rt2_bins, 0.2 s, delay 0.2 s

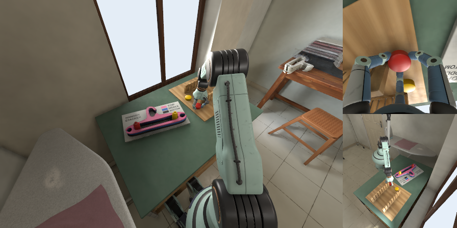R 432 -373 30, 1 0 -100, 76 65 1, 43, tips 0 -29 146, 25 15 146, -26 15 146. Base. Camera 40 163 668, 52 -40 -75, -61 -80 0

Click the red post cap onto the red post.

0 131 153 151 131 132 154 205 128 128 128 128 128 128 128 128 128 128 128 128
